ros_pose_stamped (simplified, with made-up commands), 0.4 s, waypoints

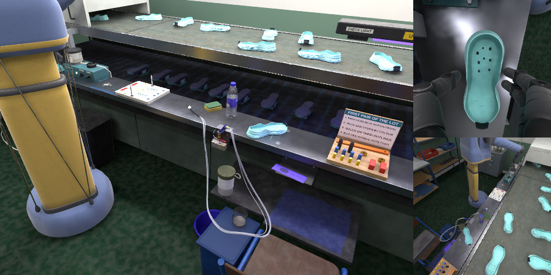R 854 -164 783, 0 0 -100, -45 90 1, 89, tips 0 -57 177, 15 55 178, -15 55 178. Base. Camera -1705 -89 1562, 71 -43 -55, -51 -86 1
pose: {position: {x: 0.8540, y: -0.1641, z: 0.7825}, orientation: {x: 0.229, y: -0.973, z: -0.003, w: 0.001}}
gripper: {position: 0.0894}
thumb: {thumb_x: 0.0000, thumb_y: -0.0570, thumb_z: 0.1768}
index: {index_x: 0.0152, index_y: 0.0548, index_z: 0.1781}
middle: {middle_x: -0.0152, middle_y: 0.0548, middle_z: 0.1782}
base: {forward: 0.0000, left: 0.0000, turn_left: 0.000}

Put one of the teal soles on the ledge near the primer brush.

pose: {position: {x: 0.8542, y: -0.1639, z: 0.7824}, orientation: {x: 0.229, y: -0.974, z: -0.003, w: 0.000}}
gripper: {position: 0.0653}
thumb: {thumb_x: 0.0000, thumb_y: -0.0442, thumb_z: 0.1718}
index: {index_x: 0.0152, index_y: 0.0422, index_z: 0.1721}
middle: {middle_x: -0.0152, middle_y: 0.0422, middle_z: 0.1722}
